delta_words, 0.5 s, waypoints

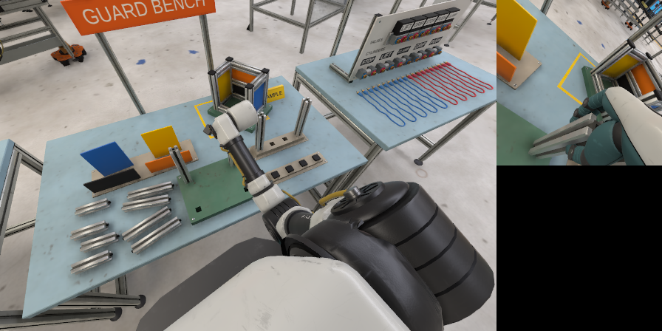R -72 577 533, 2 100 3, -44 -2 90, 23, tips 14 26 124, 24 63 126, 7 64 125, -10 43 56, -22 42 51. Base. Head -35 55. Camera 766, 0 82 57, 100 0 0

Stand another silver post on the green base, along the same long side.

R down 1 tipaway 0 open 19t500489500i500514500m500513500r500499502l500500502 B500500500 E500500
